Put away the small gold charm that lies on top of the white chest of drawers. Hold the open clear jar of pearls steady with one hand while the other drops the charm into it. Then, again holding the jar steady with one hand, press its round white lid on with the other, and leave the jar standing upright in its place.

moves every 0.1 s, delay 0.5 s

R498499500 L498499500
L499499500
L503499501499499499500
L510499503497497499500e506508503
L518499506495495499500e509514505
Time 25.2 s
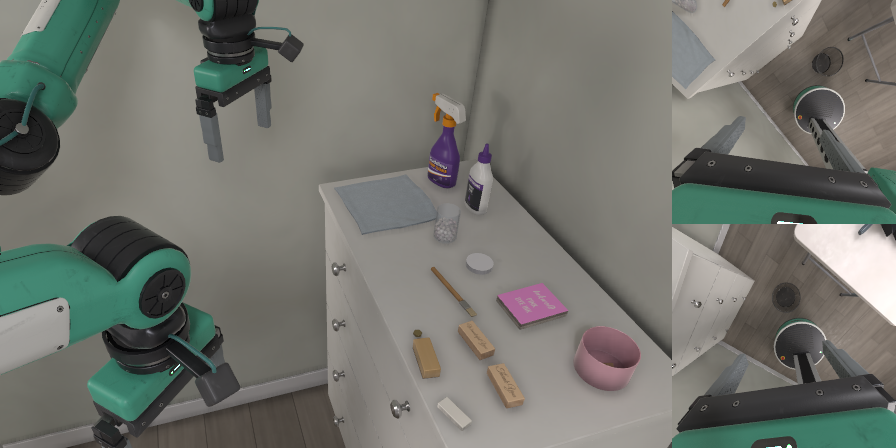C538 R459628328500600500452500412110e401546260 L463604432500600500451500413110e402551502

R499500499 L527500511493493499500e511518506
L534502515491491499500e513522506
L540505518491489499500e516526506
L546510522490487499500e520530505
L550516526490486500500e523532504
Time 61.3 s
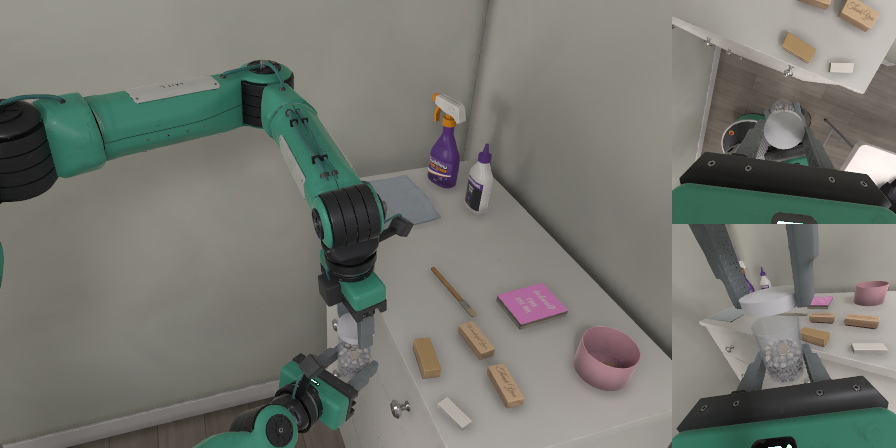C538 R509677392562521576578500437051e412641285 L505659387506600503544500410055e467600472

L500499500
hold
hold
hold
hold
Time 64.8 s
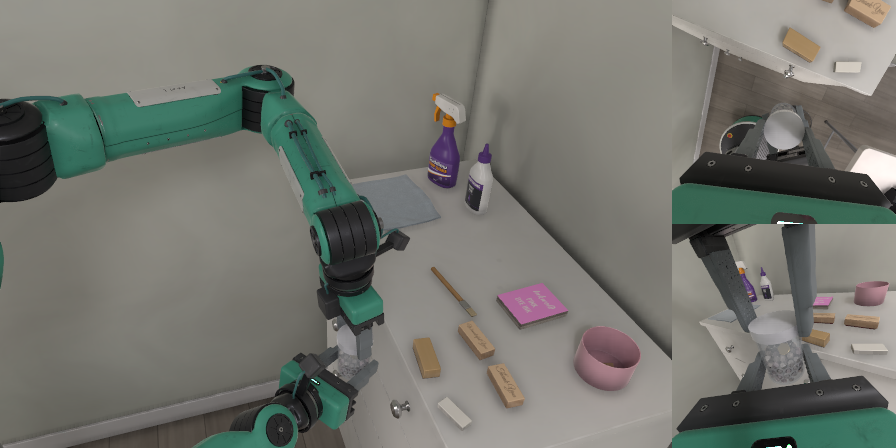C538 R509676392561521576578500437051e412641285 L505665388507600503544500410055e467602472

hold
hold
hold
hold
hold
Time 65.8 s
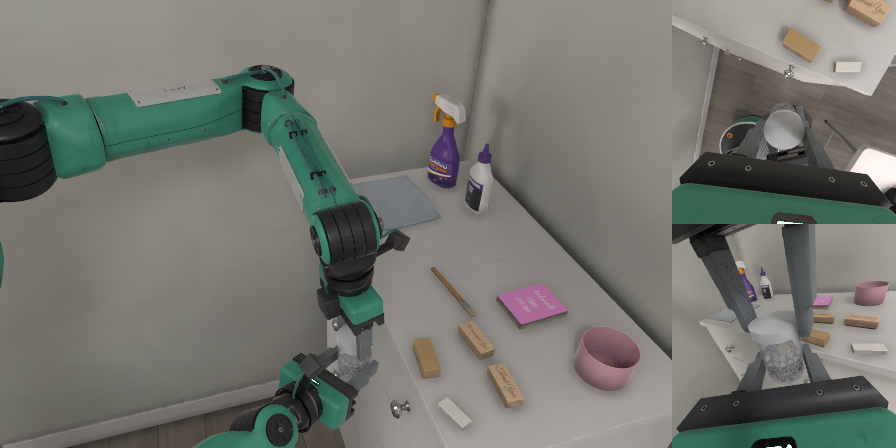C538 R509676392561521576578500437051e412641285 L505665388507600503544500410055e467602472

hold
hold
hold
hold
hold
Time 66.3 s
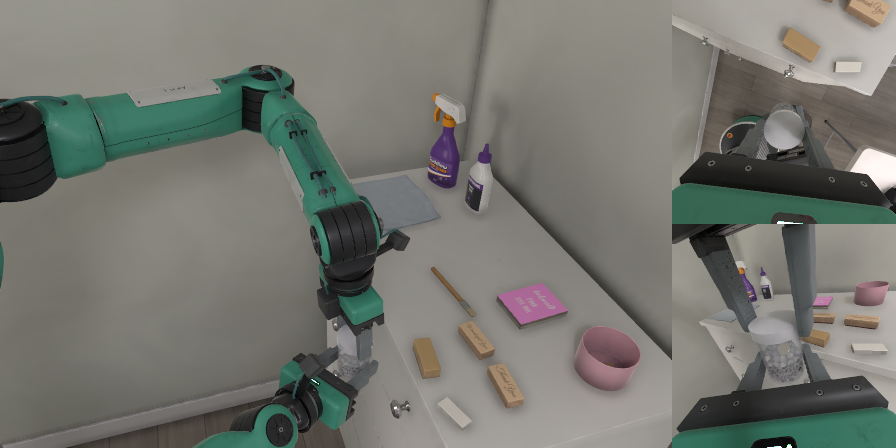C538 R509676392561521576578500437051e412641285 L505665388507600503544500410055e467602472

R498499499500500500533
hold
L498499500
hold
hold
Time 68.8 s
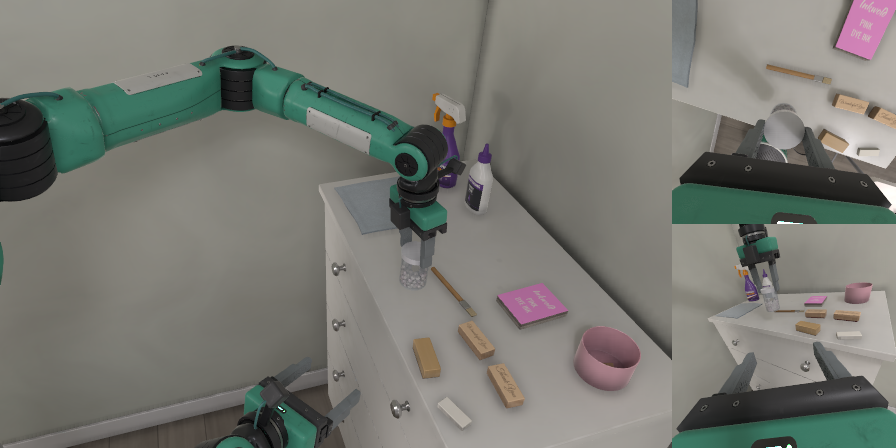C538 R498673378561521576578500437084e405642266 L538665443507600503544500410055e453599487

L522499546
L520501544
L516509534
L511518523
L506521513
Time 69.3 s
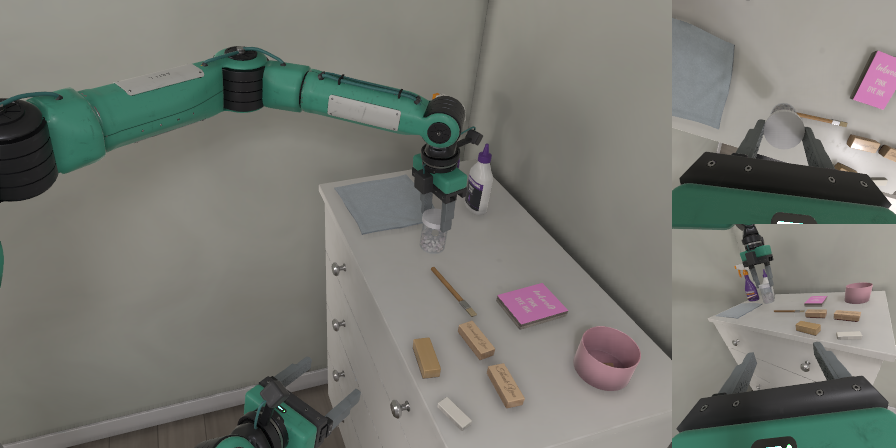C538 R498673378561521576578500437084e405642266 L552666469506600502544499410055e457600484

L502519507
L499514502
L498509500
hold
hold
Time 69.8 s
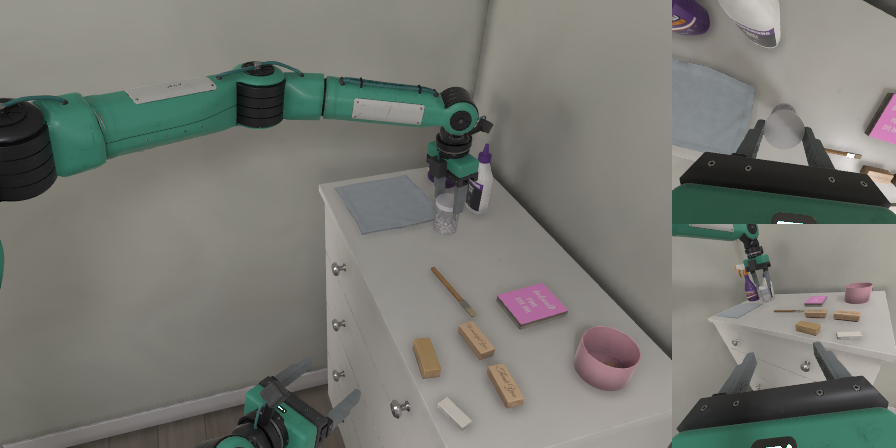C538 R499673378561521576578500437084e405642266 L560671486506600503544500410055e463603477

L498500499
hold
hold
hold
R499499501
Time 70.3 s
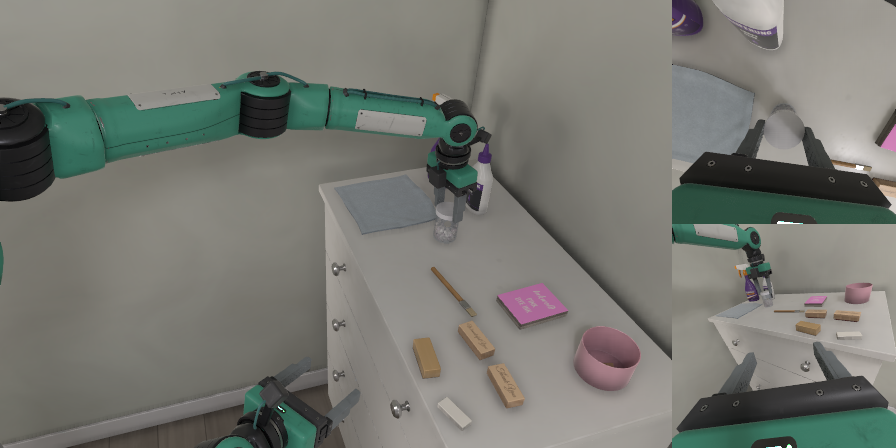C538 R498673378561521576578500437084e405642266 L561677487507600503544500410055e465606473

hold
hold
hold
L498498499
hold
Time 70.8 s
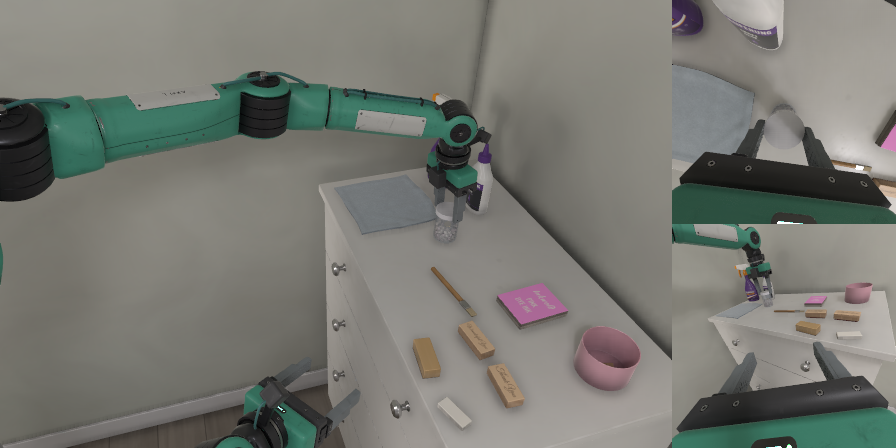C538 R498673378561521576578500437084e405642266 L561677487507600503544500410055e465606473

hold
hold
hold
hold
hold
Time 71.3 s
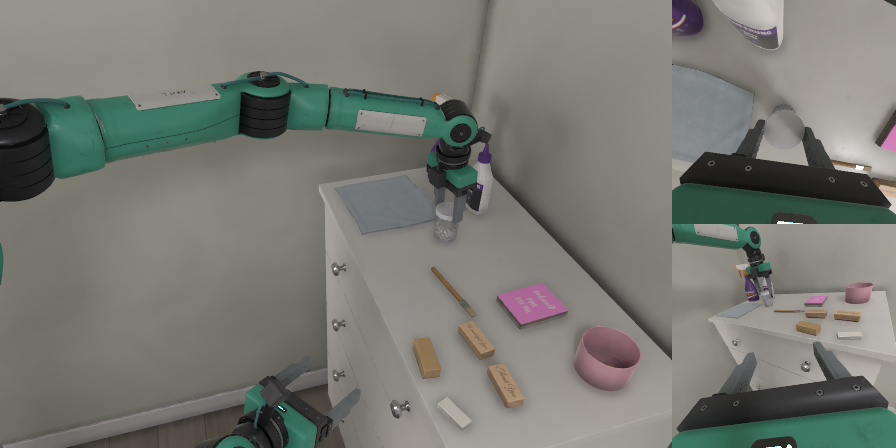C538 R499673379561521576578500437084e405642267 L561677487507600503544500410055e465606473

hold
L498498499500500500523
hold
hold
hold
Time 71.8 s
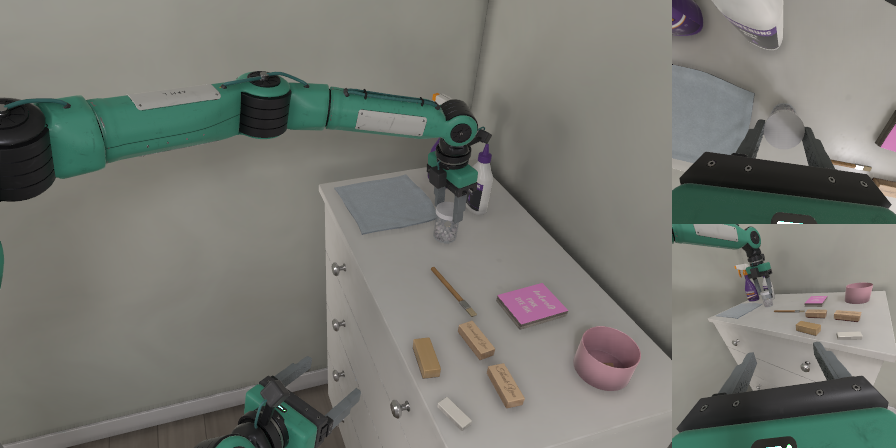C538 R499673379561521576578500437084e405642267 L561677487507600503544500410055e465606473

L497496499
L497488499
L495477498
L488468495
L481463492
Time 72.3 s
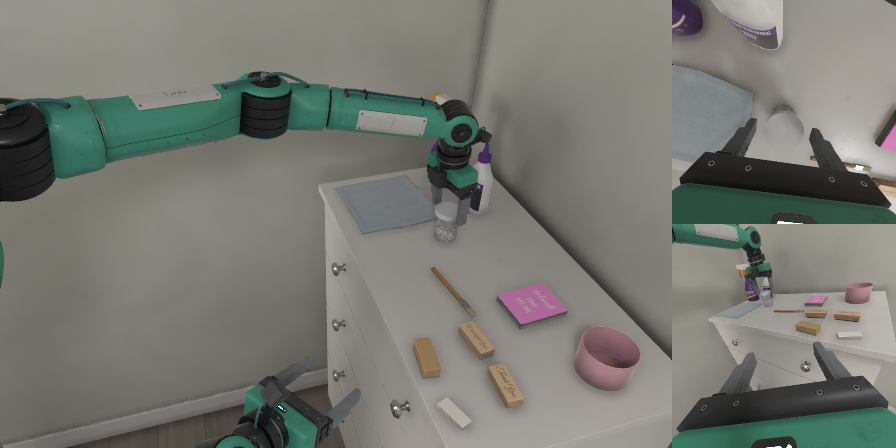C538 R499673379561521576578500437084e405642267 L561677487507600503544500410078e465606473

L480469491
L484479492
L490490495
hold
hold
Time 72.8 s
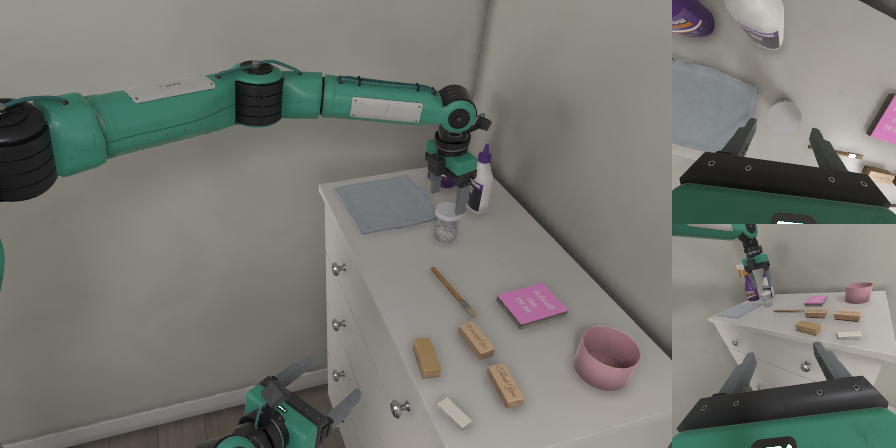C538 R499673379561521576578500437084e405642267 L557665485507600503544500410078e459601481

hold
L498498499
hold
hold
hold
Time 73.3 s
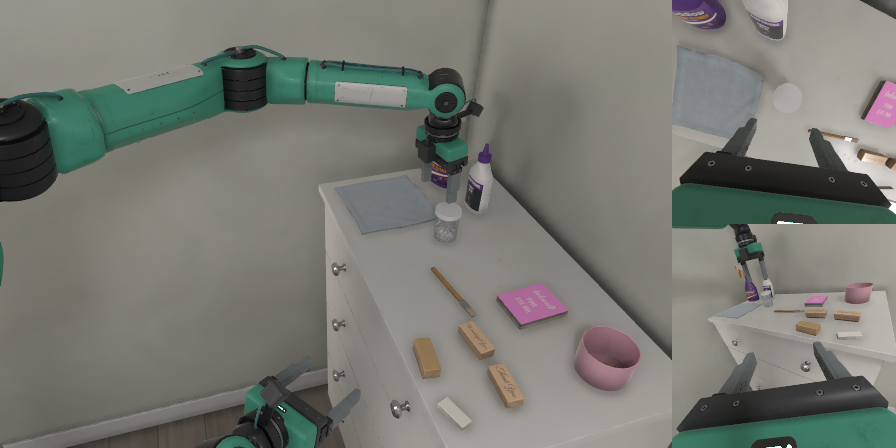C538 R499673379561521576578500437084e405642267 L553660483507600503544500410078e455599485

hold
hold
hold
hold
hold
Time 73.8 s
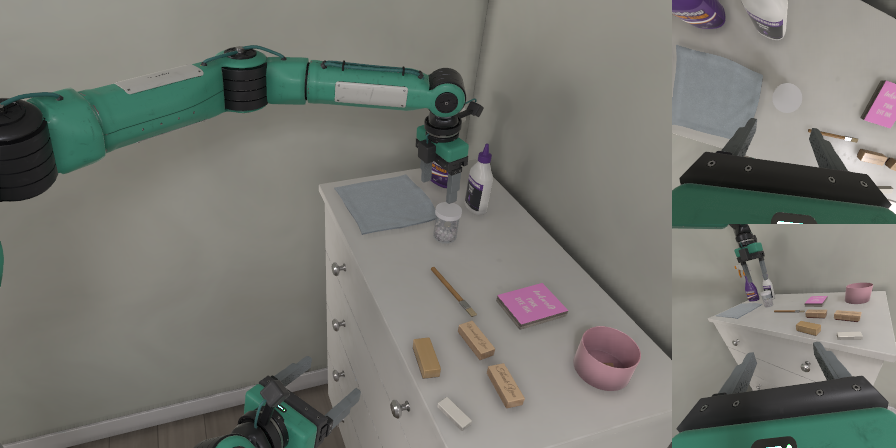C538 R498673379561521576578500437084e405642267 L553660483507600503544500410078e456599485

hold
hold
hold
hold
hold
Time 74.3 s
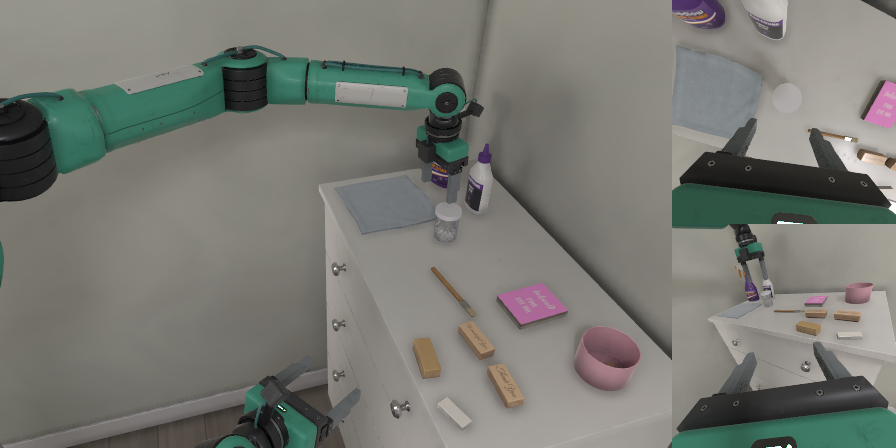C538 R498673379561521576578500437084e405642267 L553660483507600503544500410078e456599485

hold
hold
hold
hold
hold
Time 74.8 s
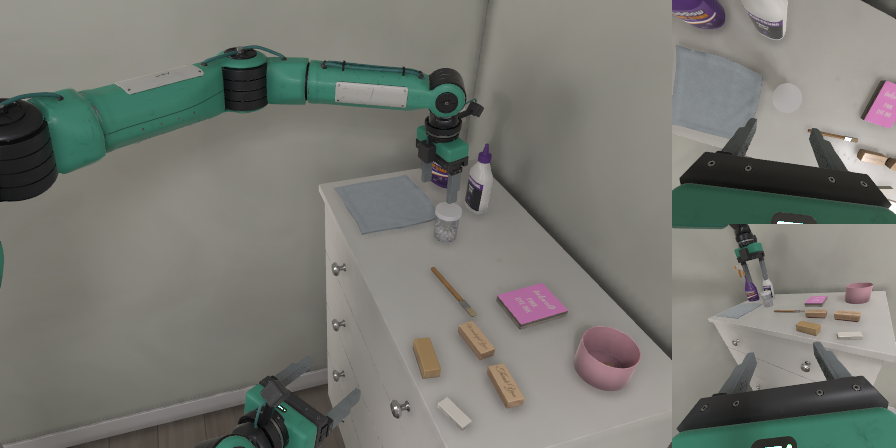C538 R498673379561521576578500437084e405642267 L553660483507600503544500410078e456599485

hold
hold
hold
hold
hold
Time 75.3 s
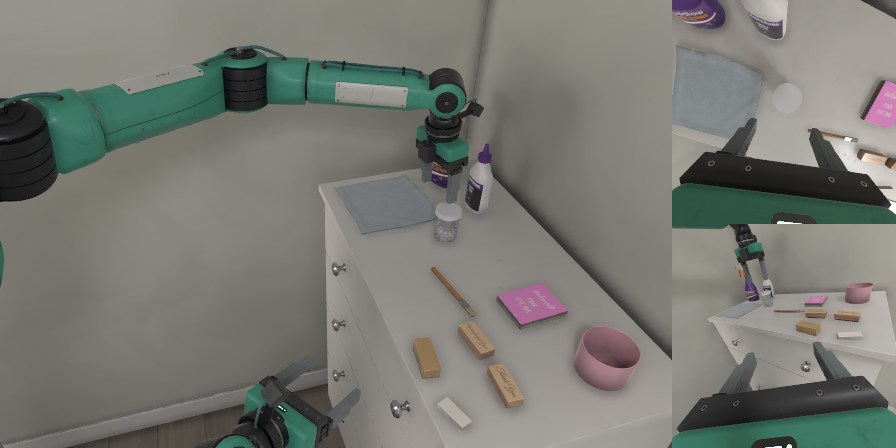C538 R498673379561521576578500437084e405642267 L553660483507600503544500410078e456599485

done
